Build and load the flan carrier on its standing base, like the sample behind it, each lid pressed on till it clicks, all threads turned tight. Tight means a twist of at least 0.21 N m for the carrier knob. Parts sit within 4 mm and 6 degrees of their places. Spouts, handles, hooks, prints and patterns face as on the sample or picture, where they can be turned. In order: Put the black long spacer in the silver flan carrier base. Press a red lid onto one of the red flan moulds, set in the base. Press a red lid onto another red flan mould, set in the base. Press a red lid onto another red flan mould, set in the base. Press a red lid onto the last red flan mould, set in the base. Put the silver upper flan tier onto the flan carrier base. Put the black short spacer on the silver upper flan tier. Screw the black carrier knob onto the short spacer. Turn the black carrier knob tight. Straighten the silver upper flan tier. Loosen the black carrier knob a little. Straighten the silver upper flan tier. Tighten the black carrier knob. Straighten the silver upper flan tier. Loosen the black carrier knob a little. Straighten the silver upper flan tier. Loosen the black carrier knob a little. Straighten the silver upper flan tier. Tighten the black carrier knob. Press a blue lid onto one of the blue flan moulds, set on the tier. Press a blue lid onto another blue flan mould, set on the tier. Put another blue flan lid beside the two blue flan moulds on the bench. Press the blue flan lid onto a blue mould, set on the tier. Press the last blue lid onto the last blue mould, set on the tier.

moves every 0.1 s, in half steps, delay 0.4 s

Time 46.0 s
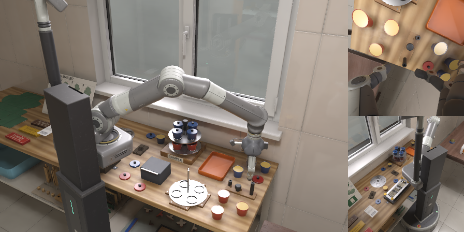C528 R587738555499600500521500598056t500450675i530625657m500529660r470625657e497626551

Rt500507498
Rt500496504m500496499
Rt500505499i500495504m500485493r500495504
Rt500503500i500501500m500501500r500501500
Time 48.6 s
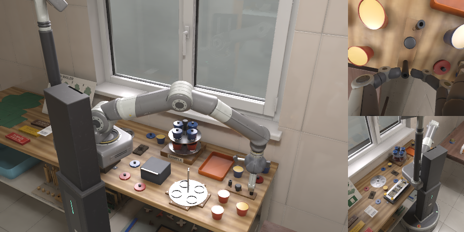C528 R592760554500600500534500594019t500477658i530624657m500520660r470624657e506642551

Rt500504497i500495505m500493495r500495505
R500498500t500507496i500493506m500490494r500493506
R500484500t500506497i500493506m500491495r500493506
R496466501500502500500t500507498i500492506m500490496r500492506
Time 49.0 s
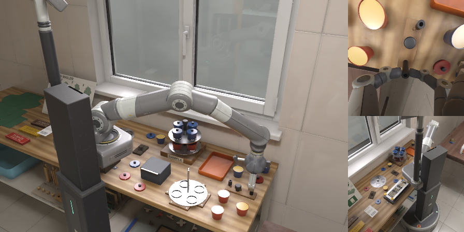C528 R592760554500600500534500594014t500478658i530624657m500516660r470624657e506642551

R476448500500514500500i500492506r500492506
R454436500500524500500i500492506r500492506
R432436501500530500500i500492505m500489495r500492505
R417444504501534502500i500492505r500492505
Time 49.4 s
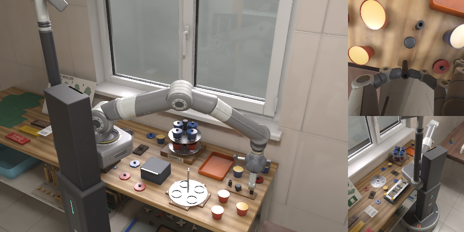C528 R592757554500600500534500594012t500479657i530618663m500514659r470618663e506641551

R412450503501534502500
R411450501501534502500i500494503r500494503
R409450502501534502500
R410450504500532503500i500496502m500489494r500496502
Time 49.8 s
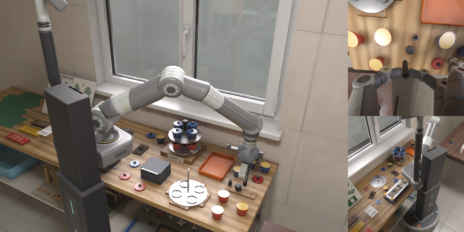C528 R580744554500600500551500586011t500480657i530607670m500515660r470607670e498626552

R412452503500532503500i500495502r500495502
R412452503501534502500
R409450502501534502500
R409450502501534504500i500498501r500498501
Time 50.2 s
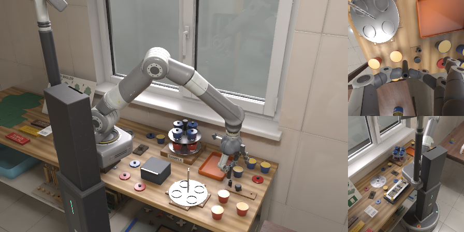C528 R561734555501600500572499570011t500480657i530600674m500515660r470600674e483607554

R412452503501534504500
R412454503501532502500
R412462503501532502500
R417474504500530503500
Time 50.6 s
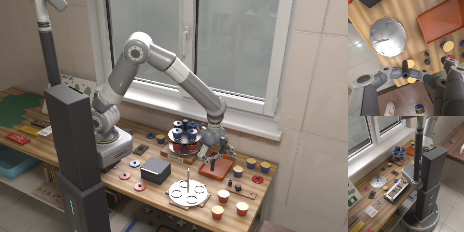C528 R541723555501600500587499549011t500480657i530596676m500515660r470596676e465594559

R445496502500520503500
R474512501501512502500
R493514500
R500504500500502503500
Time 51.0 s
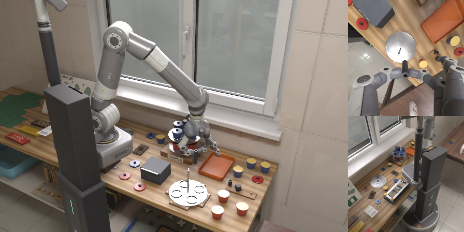C528 R521714556501600500597499526011t500480657i530595676m500515660r470595676e446585566

R500500500500500503500
R500500500
hold
R500502500
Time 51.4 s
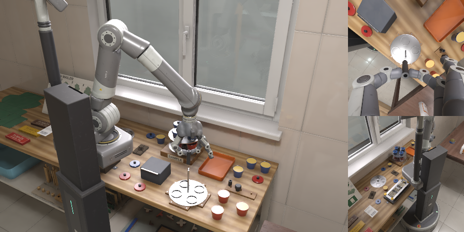C528 R516715556500600500598500518011t500480657i530595676m500515660r470595676e440583569

R501516502
R502532503500500497500
R501532502
R498522501
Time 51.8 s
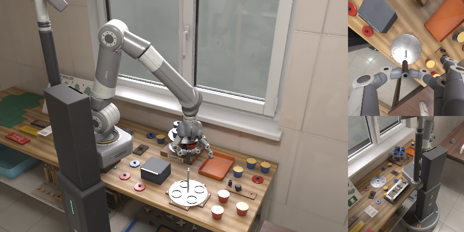C528 R516715556499600500598501518011t500480657i530595676m500515660r470595676e441583568

R498518501
R500516500
R500512500
hold
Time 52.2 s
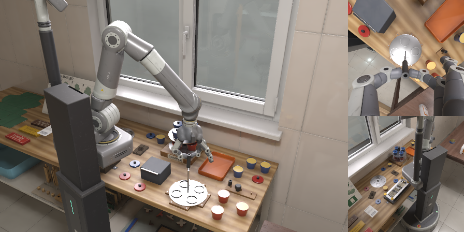C528 R516721557500600500598500518011t500480657i530595676m500515660r470595676e444584567

hold
hold
R500508500
R501506502
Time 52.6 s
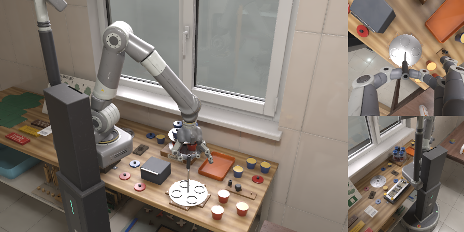C528 R516723557501600500598499518011t500480656i530595676m500515658r470595676e446585567

hold
R498504501
R497504500
R496506498
hold
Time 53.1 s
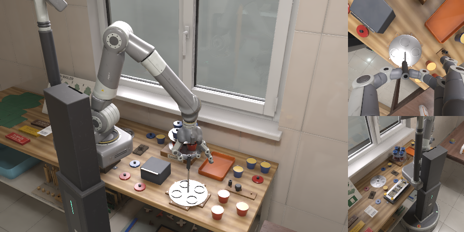C528 R516723557501600500598499518011t500480656i530595676m500515658r470595676e446585567

R498506497
R499506496
R499506496
hold
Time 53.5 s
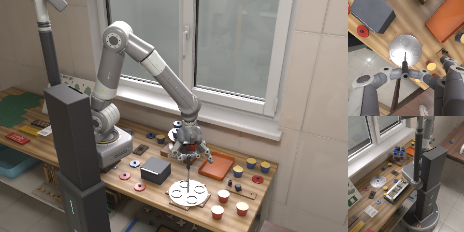C528 R516723557501600500598499518011t500480656i530595676m500515658r470595676e445585567

R500506497
R502506499
R503506500
hold
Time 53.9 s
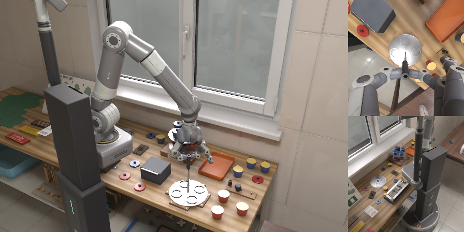C528 R516723557501600500598499518011t500480656i530595676m500515658r470595676e445585567

R501506502
R500506503
hold
R497506500
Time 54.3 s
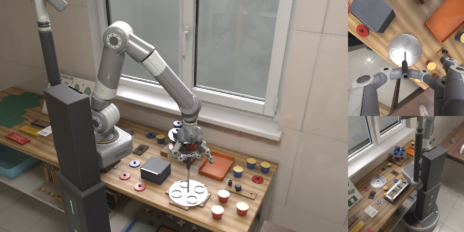C528 R516722557501600500598499518011t500480656i530595676m500515658r470595676e446585567

hold
hold
R499506498
hold
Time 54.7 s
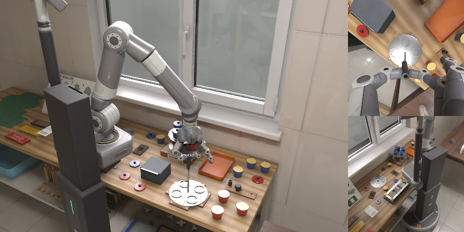C528 R516723557501600500598499518011t500480656i530595676m500515658r470595676e446585567

hold
R501506502
R502506503
R500506503
R496506501
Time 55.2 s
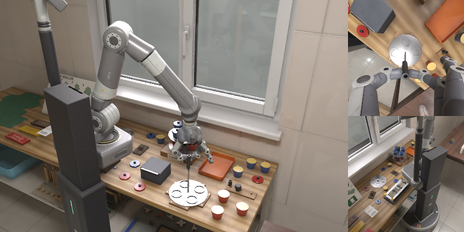C528 R516723557501600500598499518011t500480656i530595676m500515658r470595676e445585567

hold
R495504496
hold
R497506495
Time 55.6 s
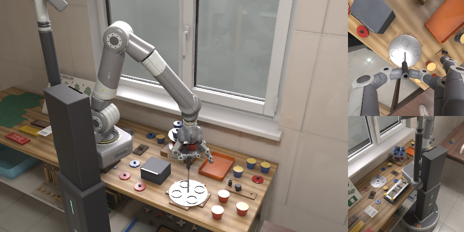C528 R516723558501600500598499518011t500480656i530595676m500515658r470595676e446585567

R498506494
R500506493
R501506494
R502506496
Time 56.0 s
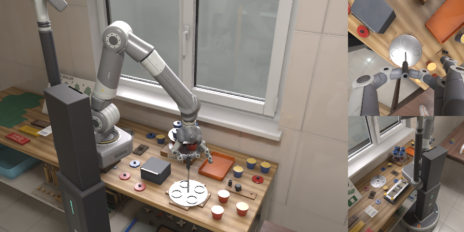C528 R516723557501600500598499518011t500480657i530595676m500515658r470595676e445584567

R504506499e505504489
R506506501
R504506502
R502506503
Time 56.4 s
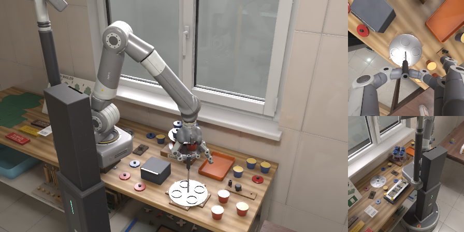C528 R516723556501600500598499518011t500480657i530595676m500515658r470595676e445585567

R501506504
R498506504
R496504501
R495504496
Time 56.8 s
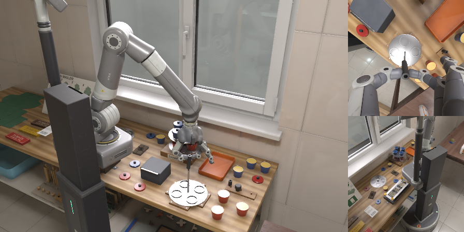C528 R517723557501600500598499518011t500480656i530595676m500515658r470595676e446585566

hold
hold
hold
R500496500
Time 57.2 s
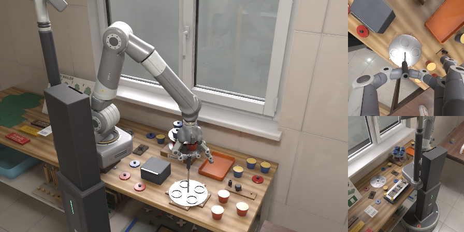C528 R516723557501600500598499518011t500480657i530595676m500515658r470595676e445585566

R499488498
R499484498t500505499i500499500m500490496r500499500
R500480500t500502499m500494497
R500480500t500502500i500501500m500495498r500501500
R500482500i500502499r500502499
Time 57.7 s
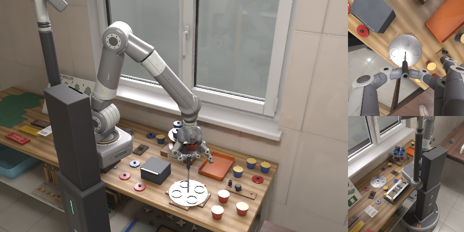C528 R516722557501600500598499518011t500480657i530595676m500515659r470595676e445585566

R500490500t500503499i500502499r500502499
Ri500502499r500502499
hold
R500500500
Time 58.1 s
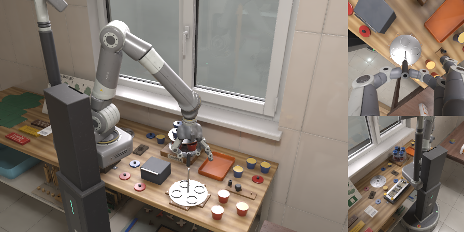C528 R516718557501600500598499518012t500479658i530594676m500514659r470594676e442584567

R500502500
R502510499500504500500
R500520497500508500500
R499522498500510500500
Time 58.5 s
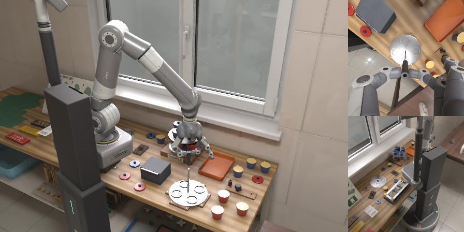C528 R516717557501600500598499518012t500479658i530597675m500514659r470597675e441584568

R500518500500508500500
R500516500500506500500
R500516500500506500500
hold
